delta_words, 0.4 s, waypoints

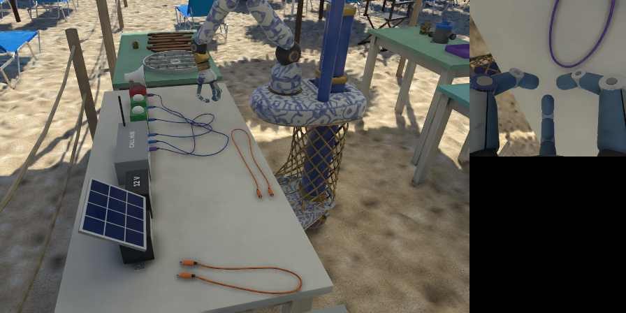R -98 670 1506, 24 95 -22, -71 33 62, 26, tips 0 -21 133, 18 11 132, -18 11 133. Base. Camera 735, 0 54 84, 100 -1 0

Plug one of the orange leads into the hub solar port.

R right 32 down 12 away 2 tipaway 1 cw 34 tipleft 1 open 1t500500500i500500500m500500500 B500500500
